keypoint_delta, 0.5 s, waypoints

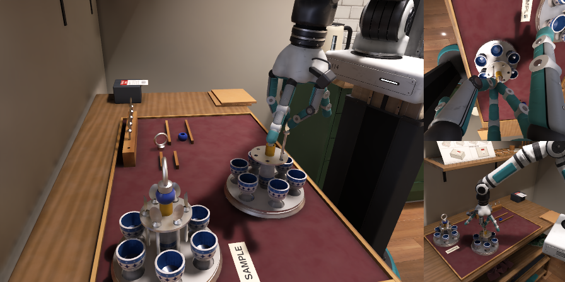R 164 223 551, -5 100 5, -69 -7 72, 4, tips 0 -9 146, 103 -34 137, 6 8 147, -7 8 147, -99 -33 139. Base. Camera 431, 2 45 89, 100 -4 0

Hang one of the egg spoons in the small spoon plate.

R498528505500500498504502489t500503498i501500499m497497498r504497497l500500500 B500500500
